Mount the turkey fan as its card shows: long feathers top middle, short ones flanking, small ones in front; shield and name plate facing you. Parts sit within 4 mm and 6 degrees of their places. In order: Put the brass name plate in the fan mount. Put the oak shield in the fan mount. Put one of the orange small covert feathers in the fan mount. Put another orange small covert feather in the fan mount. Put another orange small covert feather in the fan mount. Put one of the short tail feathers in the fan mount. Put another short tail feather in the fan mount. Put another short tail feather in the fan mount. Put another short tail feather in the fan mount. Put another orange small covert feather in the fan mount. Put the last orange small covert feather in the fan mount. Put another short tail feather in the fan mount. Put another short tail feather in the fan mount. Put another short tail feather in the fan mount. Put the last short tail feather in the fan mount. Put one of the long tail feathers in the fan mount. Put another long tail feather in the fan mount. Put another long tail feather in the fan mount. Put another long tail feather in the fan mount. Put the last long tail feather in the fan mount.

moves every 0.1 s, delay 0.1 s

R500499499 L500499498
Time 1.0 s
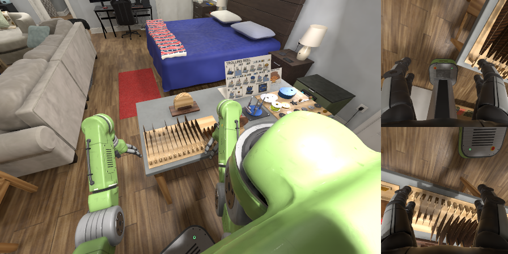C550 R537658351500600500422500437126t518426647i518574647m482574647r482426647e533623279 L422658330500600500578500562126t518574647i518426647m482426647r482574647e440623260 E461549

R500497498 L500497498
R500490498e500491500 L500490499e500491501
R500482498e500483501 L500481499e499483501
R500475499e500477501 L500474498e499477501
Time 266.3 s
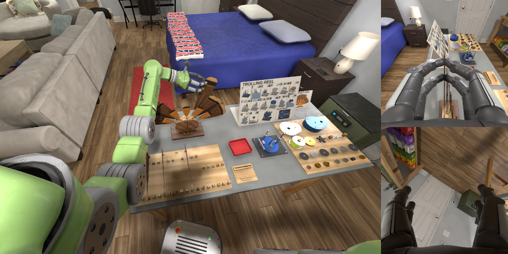C553 R694634227564577498450544575126t518426647i518574647m482574647r482426647e587624229 L517616406590541516517501401000t519505645i518494646m482494646r482505645e457598320 E512552

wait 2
L498500499
L498501499
L497502499
L497503498
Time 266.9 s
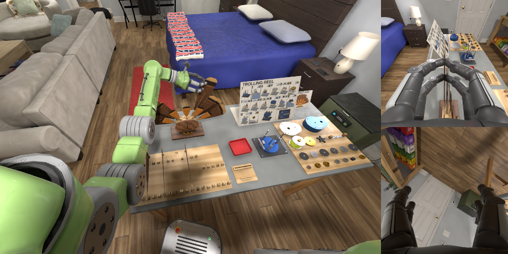C553 R694634227564577498450544575126t518426647i518574647m482574647r482426647e587624230 L517617406590541516517502401000t519505645i518494646m482494646r482505645e457598320 E512552

L496505498
L495506498
L496504499
Lt500471480
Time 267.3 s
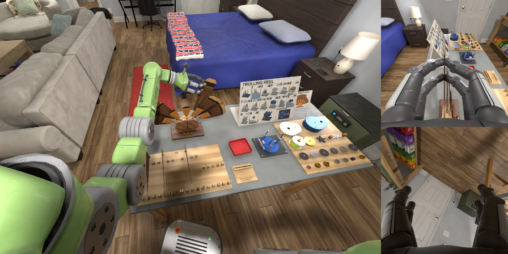C553 R694634227564577498450544575126t518426647i518574647m482574647r482426647e587624230 L516618406590540516517502401000t519505645i518494646m482495646r482505645e457599319 E512552

hold
hold
L498502500
L500499499
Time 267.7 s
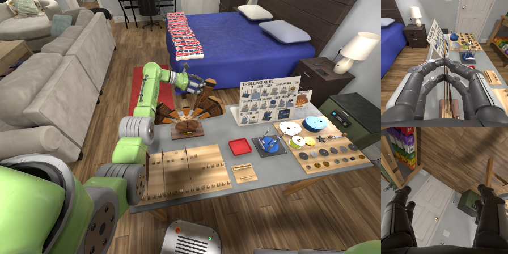C553 R694634227564577498450544575126t518426647i518574647m482574647r482426647e587624230 L516618407590540516517502401000t519505645i518494646m482495646r482505645e456599320 E512552

L501496499
L501493499
L501493499
L501495499
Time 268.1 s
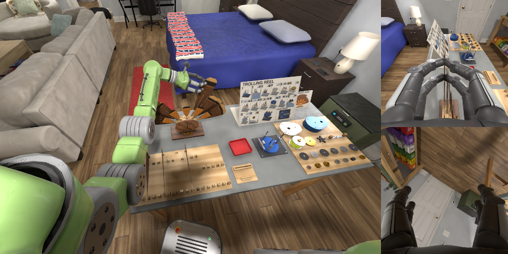C553 R694633227564577498450544575126t518426647i518574647m482574647r482426647e587624229 L517616406590541516517501401000t519505645i518494646m482495646r482505645e457598319 E512552

hold
hold
hold
hold
hold
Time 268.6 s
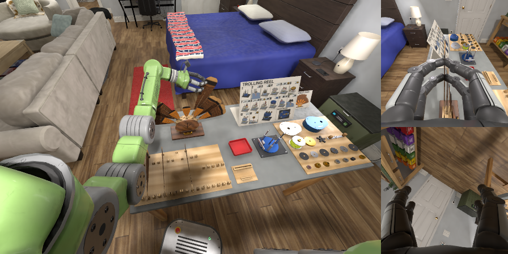C553 R694634227564577498450544575126t518426647i518574647m482574647r482426647e587624230 L517616407590541516517501401000t519505645i518494646m482495646r482505645e457598320 E512552

L497500498500499500500
L497502497
L497503497
L496503498
L495506499
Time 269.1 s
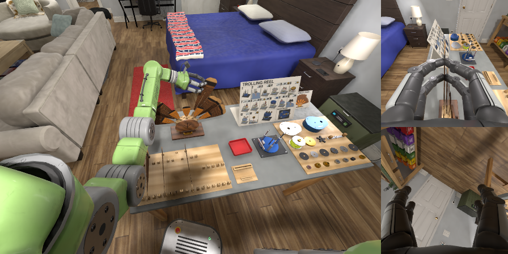C553 R694634227564577498450544575126t518426647i518574647m482574647r482426647e587624230 L516617406590541517517501402000t519505645i518494646m482495646r482505645e457599319 E512552

L495507499i500545460m500544462r500459468
L496506499
hold
hold
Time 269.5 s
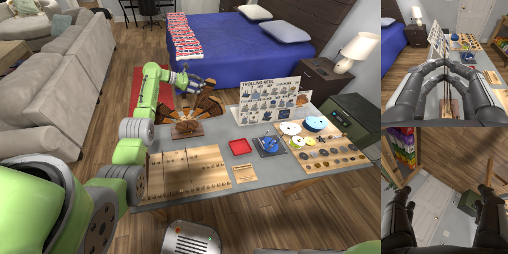C553 R694634227564577498450544575126t518426647i518574647m482574647r482426647e587624230 L515618406590540517517502402000t519505645i518494646m482495646r482505645e456600319 E512552

hold
L498503500
L500500499
L501497499500500501500
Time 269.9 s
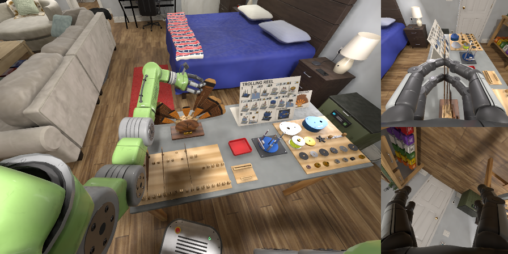C553 R694634227564577498450544575126t518426647i518574647m482574647r482426647e587624230 L515618407590540517517502402000t519505645i518494646m482495646r482505645e456599320 E512552

L501495499
L501493499
L501494499
hold
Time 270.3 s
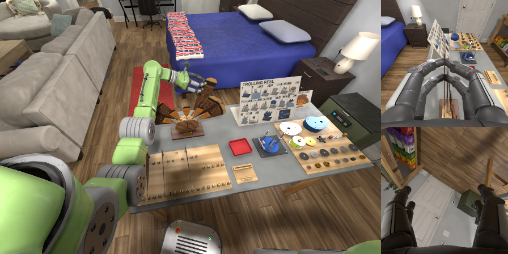C553 R694633227564577498450544575126t518426647i518574647m482574647r482426647e587624229 L516616406590541517517502402000t519505645i518494646m482495646r482505645e457599319 E512552

hold
hold
hold
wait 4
L502491499
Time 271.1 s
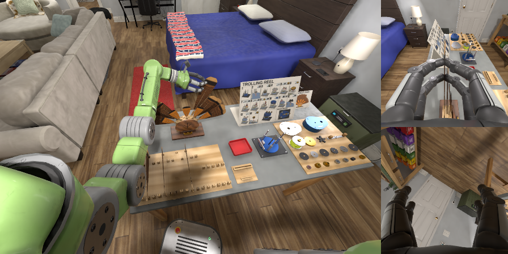C553 R694634227564577498450544575126t518426647i518574647m482574647r482426647e587624229 L517616406590541517517502402000t519505645i518494646m482495646r482505645e457598319 E512552

L507481500
L511470502500500501500
L514464503500499502500
L515459500501499504500
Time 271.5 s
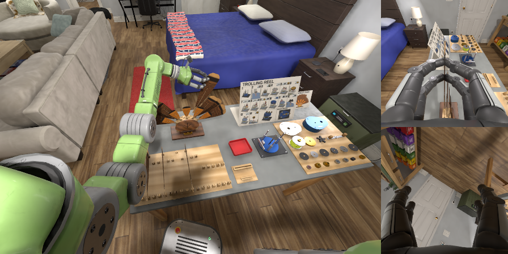C553 R694633227564577498450544575126t518426647i518574647m482574647r482426647e587624229 L520609407589542517517502402000t519505645i518494646m482495646r482505645e459595320 E512552

L516459493501500505500
L518464484501500505500
L522472475500500505500
L527480466499501505500
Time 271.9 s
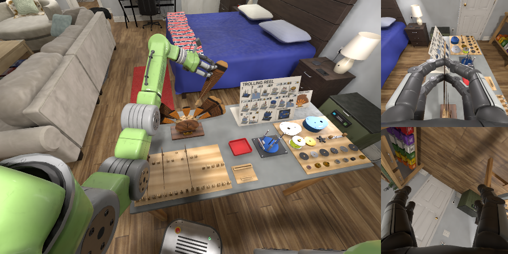C553 R694634227564577498450544575126t518426647i518574647m482574647r482426647e587624229 L527593405586547518518504402000t519505645i518494646m482495646r482505645e463586320 E512552

L530484461498501504500
L528489461497501504500
L523492465497501503500
L517495473498501502500
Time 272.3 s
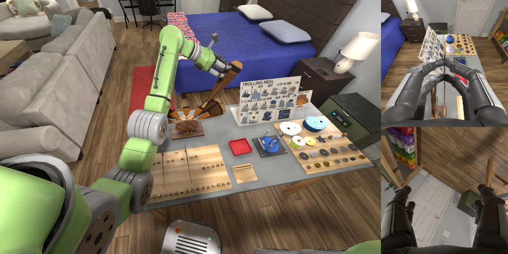C553 R694634227564577498450544575126t518426647i518574647m482574647r482426647e587624230 L539586390583553516517503402000t519505645i518494646m482495646r482505645e470587313 E512552

L511497481499501502500
L504498490
hold
hold
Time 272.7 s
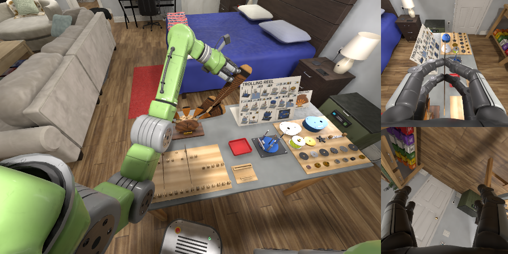C553 R694634227564577498450544575126t518426647i518574647m482574647r482426647e587624230 L545585382581556515517502401000t519505645i518494646m482495646r482505645e473588309 E512552

Lt499471481i500545459
L498500500
L493501507500500499500
L486503515501500498500
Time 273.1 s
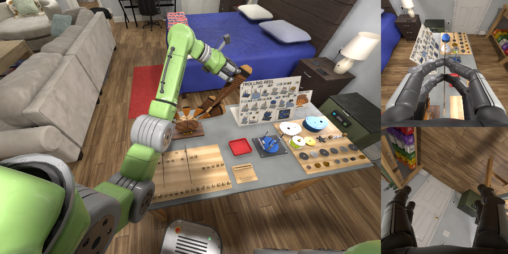C553 R694634227564577498450544575126t518426647i518574647m482574647r482426647e587624230 L545585382581556514516502401000t518505645i518494646m482495646r482505645e473587309 E512552

L478506525503500498500
L473509531503501497500
L469512535503501496500
L467515536503500496500
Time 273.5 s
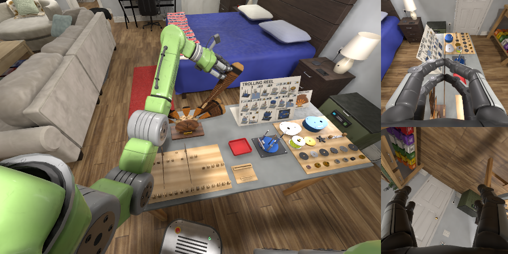C553 R694634227564577498450544575126t518426647i518574647m482574647r482426647e587624230 L537587392583553515515504401000t518505645i518494646m482495646r482505645e469586314 E512552

L469520530503499496500
L473523522501499495500
L479526514500499495500
L484525507499499495500
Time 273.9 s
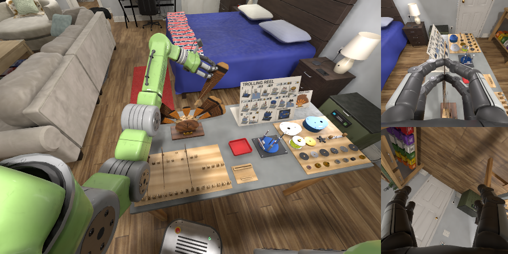C553 R694633227564577498450544575126t518426647i518574647m482574647r482426647e587624229 L525596405587547516515505401000t518505645i518494646m482495646r482505645e462587321 E512552

L488525502499499496500
L490522500499499497500
L493519498499499497500
L494516497
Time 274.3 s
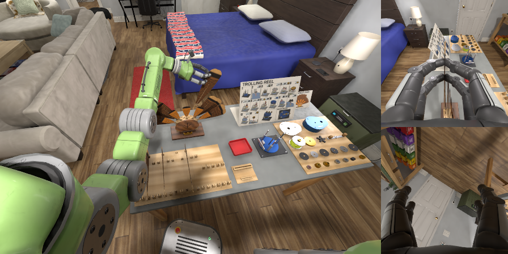C553 R694634227564577498450544575126t518426647i518574647m482574647r482426647e587624229 L520606407589543516517503401000t518505645i518494646m482495646r482505645e459592321 E512552

L494514496500500499500
L494511496
L495509497
L495508498
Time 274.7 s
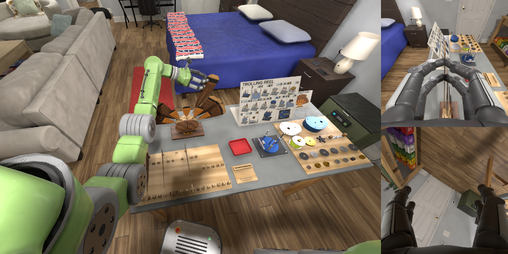C553 R694634227564577498450544575126t518426647i518574647m482574647r482426647e587624229 L518613407590541516517502401000t518505645i518494646m482495646r482505645e458596319 E512552

L496506499
L496505499
hold
Le499503503
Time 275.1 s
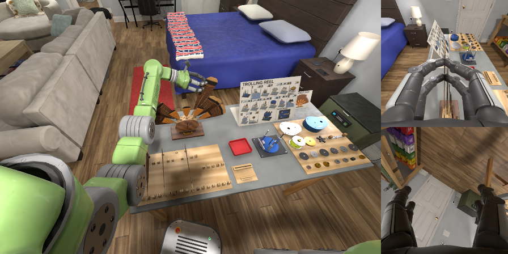C553 R694634227564577498450544575126t518426647i518574647m482574647r482426647e587624230 L517616406590541516517502401000t518505645i518494646m482495646r482505645e457598319 E512552

hold
hold
hold
Lt501471480i499545458r499460469
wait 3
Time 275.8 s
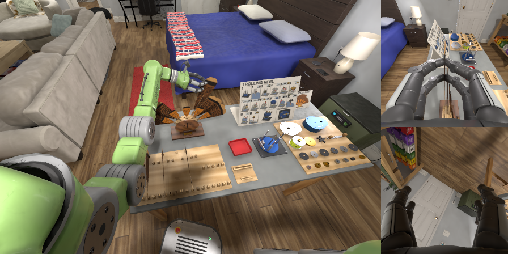C553 R694634227564577498450544575126t518426647i518574647m482574647r482426647e587624230 L517616406590541516517502401000t519505645i518494645m482495646r482506645e457598319 E512552

hold
L497500498
L496502498
L496504498
L496506498
L496507498
